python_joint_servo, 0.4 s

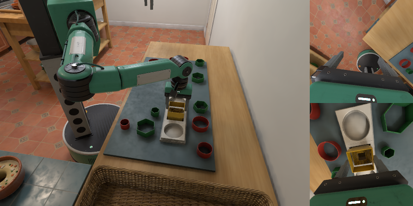R joints 98 103 -104 108 -94 84 -52, 372 -632 883, 0 0 -100, -84 54 0, 73. L joints 110 50 -96 95 104 -98 46, 602 292 1080, 0 0 -100, 0 -100 0, 110. Torso joints 584. Base. Camera 42 -1161 1448, 29 69 -66, 92 -39 0
right.servo_j([1.711, 1.795, -1.819, 1.880, -1.640, 1.473, -0.912])
right.gripper.move(0.073)
left.servo_j([1.919, 0.865, -1.683, 1.658, 1.809, -1.703, 0.796])
left.gripper.move(0.110)
torso.move(0.584)
base.move(0.000, 0.000, 0.000)

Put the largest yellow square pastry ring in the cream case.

right.servo_j([1.695, 1.796, -1.836, 1.880, -1.649, 1.437, -0.912])
right.gripper.move(0.067)
